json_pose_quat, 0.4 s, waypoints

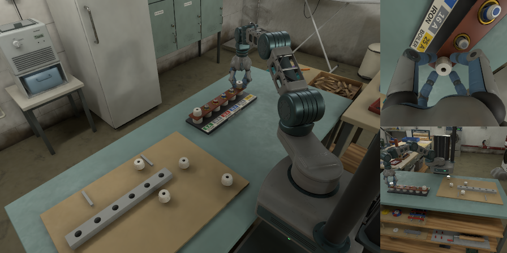R 622 -386 80, 0 0 -100, 99 -14 0, 47, tips 0 -33 157, 33 0 157, 0 33 157, -33 0 157. Base. Camera -38 634 771, 56 -53 -64, -72 -69 -4
{"arm": {"position": [0.622, -0.386, 0.080], "rotation": [0.000, -0.755, -0.656, 0.001], "gripper": 0.047, "thumb": [0.000, -0.033, 0.157], "index": [0.033, 0.000, 0.157], "middle": [0.000, 0.033, 0.157], "ring": [-0.033, 0.000, 0.157]}, "base": [0.000, 0.000, 0.000]}

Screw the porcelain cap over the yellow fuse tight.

{"arm": {"position": [0.623, -0.386, 0.080], "rotation": [0.000, -0.386, -0.922, 0.001], "thumb": [0.000, -0.033, 0.158], "index": [0.032, 0.000, 0.157]}}
